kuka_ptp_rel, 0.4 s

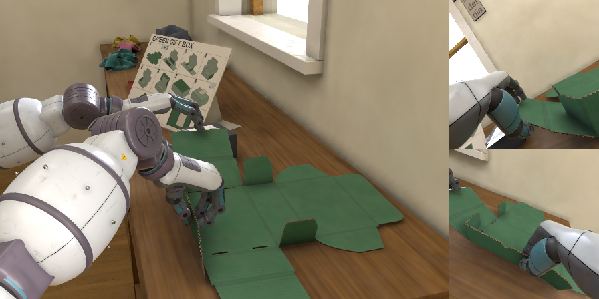R joints 34 34 -41 120 17 -72 57, 589 -62 67, 1 26 -97, 100 0 1, 0, tips 20 48 152, 26 66 154, 6 66 154. L joints 7 13 -4 123 -7 -35 19, 643 222 121, 64 1 -77, -77 -1 -64, 61, tips 21 -17 153, 30 -99 154, 6 -99 154. Torso joints 514. Base. Camera 407 -845 535, 28 88 -38, 95 -30 -1

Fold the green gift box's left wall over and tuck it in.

R: PTP_REL {A1 -1.53, A2 0.08, A3 -0.32, A4 -0.75, A5 -2.17, A6 2.89, A7 0.42}
L: PTP_REL {A1 2.99, A2 -0.12, A3 -6.12, A4 3.14, A5 -7.02, A6 -6.88, A7 5.35}
L: GRIP(60.4)
